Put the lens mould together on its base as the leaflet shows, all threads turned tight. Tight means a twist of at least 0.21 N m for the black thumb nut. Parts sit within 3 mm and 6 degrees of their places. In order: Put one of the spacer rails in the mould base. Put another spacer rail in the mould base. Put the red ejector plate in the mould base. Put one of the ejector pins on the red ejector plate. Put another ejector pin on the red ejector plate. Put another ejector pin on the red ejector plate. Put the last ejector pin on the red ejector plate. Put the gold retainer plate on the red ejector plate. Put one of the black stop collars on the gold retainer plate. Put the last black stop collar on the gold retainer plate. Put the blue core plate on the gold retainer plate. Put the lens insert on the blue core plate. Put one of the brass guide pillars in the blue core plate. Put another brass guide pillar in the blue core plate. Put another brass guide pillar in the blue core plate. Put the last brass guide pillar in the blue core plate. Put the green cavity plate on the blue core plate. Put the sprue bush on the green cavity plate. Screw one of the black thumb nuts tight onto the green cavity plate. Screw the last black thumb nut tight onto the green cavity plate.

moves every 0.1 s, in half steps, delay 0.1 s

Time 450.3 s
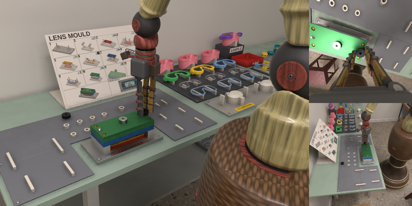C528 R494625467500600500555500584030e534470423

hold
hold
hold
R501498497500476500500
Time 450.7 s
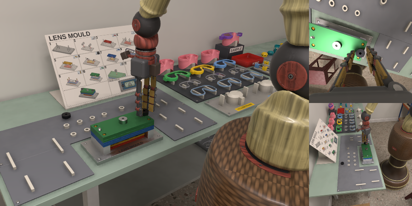C528 R494625467500600500555500584040e534470423

R503498496500432500500
R503496496500402500500
R501496497500392500500
R502496499500392500500
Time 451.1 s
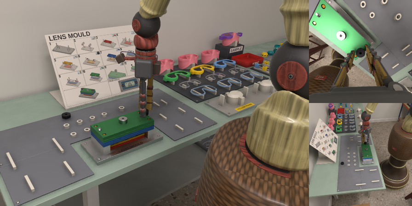C528 R494625467500600500504500600039e534470423

R502498499498392501500
R502496499498390501500
R502496499500390500500
R502496499501392502500
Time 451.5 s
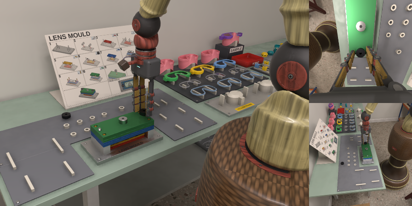C528 R494625467500600500429500571039e534470423

R501498497500392500500
R501498497500392500500
R501498497500392500500
R502496499500392500500
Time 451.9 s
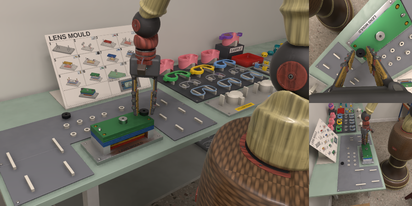C528 R494625467500600500400500497039e534470423

R502496499500390500500
R502496499500390500500
R501496497500392500500
R501496497500392500500
